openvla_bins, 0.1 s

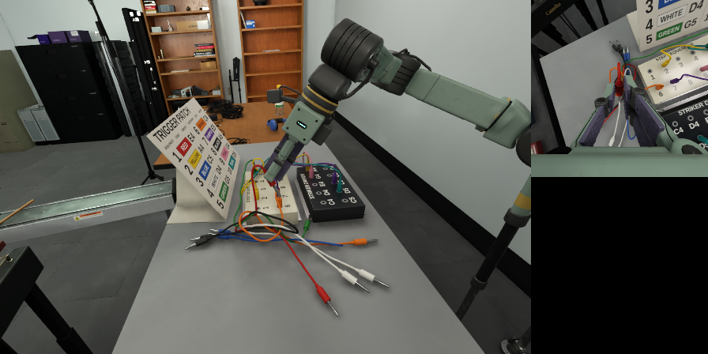R 17 -12 500, -47 74 49, 33 -37 87, 13. Base. Camera 447, -6 -87 -49

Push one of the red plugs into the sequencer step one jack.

124 123 139 131 114 134 0 128 128 128
